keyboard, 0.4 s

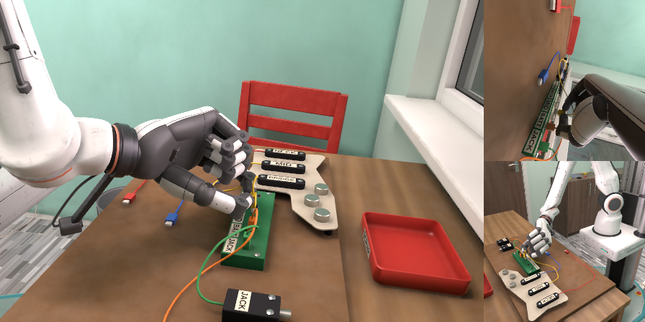R 38 274 505, 91 41 -11, 16 -10 98, 0, tips 24 50 154, 26 79 157, 9 64 89, -15 60 80, -31 59 73. Base. Camera 1106, 2 40 92, 100 -6 0

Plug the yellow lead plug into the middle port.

> d1 f6 s5 i4 j1 x1
